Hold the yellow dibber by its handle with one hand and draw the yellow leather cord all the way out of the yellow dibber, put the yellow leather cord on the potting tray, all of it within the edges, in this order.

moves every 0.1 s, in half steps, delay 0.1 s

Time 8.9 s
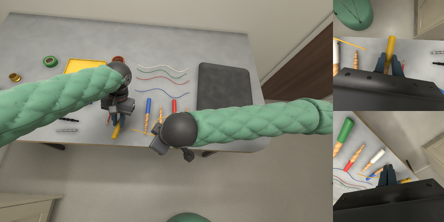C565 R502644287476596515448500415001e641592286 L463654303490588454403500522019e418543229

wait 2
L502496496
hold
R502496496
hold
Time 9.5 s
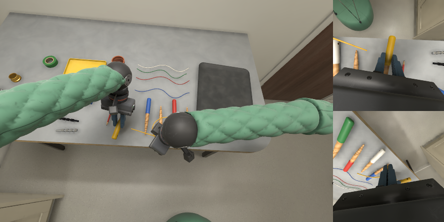C565 R502643287477596515448500415001e641592286 L463654303490588454403500522019e418542229

hold
hold
R523498510 L502502498
R546498525 L502510498
R570498539 L506516497
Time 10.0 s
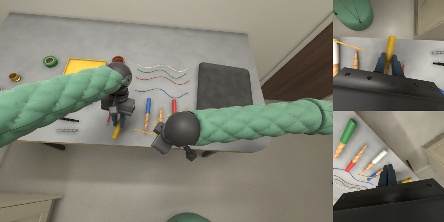C565 R505644289477596515448500415001e643592286 L463655303490588454403500522019e418543229

R588498547 L506520497
R594498550e584514484 L506524497
R592498549e578510482 L506524497
R591498551e576512479 L504524496
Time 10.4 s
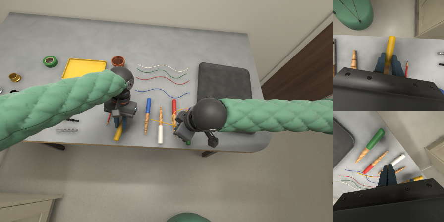C565 R524644300476596515448500415001e660594283 L464660302490588454402500522019e419545231

R590498549e575514477 L504522496
R591496551e569516477 L504516498
R591498551e567512474 L504510498
R593498551 L504502498
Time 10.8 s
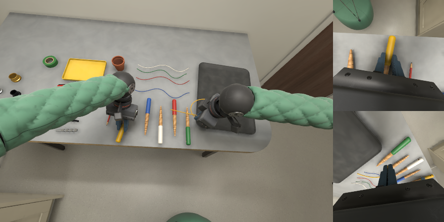C565 R543644311476596514448500415001e678595277 L465665302490588454403500522019e419547233

R593498551
R591496551
R591498551e551512473 L500498498
R590502549e549510473
